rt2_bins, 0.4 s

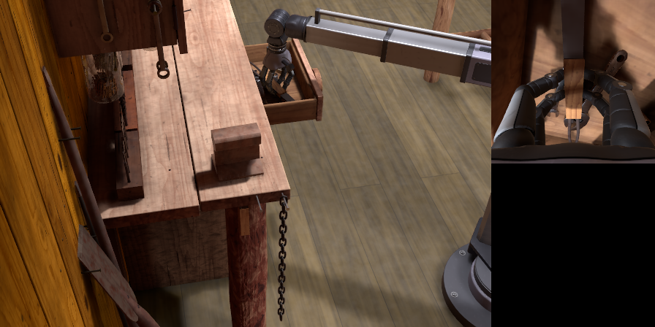R 152 -917 767, 0 0 -100, 88 -47 0, 22, tips 19 -17 146, 18 21 146, -18 20 146, -18 -19 146. Camera 1784 -86 2090, -63 -37 -68, -49 87 -2

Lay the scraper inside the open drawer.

0 128 129 125 127 128 128 240 128 128 128 128 128 128 128 128 128 128 128 128
